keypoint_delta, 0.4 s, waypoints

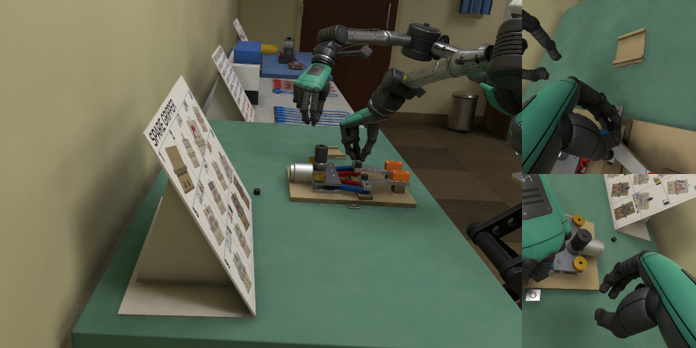R 152 318 1291, 0 100 2, -50 1 -87, 20, tips 15 29 124, 23 64 125, 6 65 125, -10 40 66, -22 39 60. L 262 386 1221, 1 100 0, 64 -1 -77, 5, tips 15 -36 124, 24 -56 125, 6 -56 124, -10 -43 56, -22 -42 51. Base. Camera 446, 2 35 94, 100 -5 0

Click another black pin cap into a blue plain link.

R500500500502499504498500496t500500500i500500500m500500500r500500500l500500500 L500508499496500503502500495t501490497i499506498m500504499r500500500l501501501 B500500500
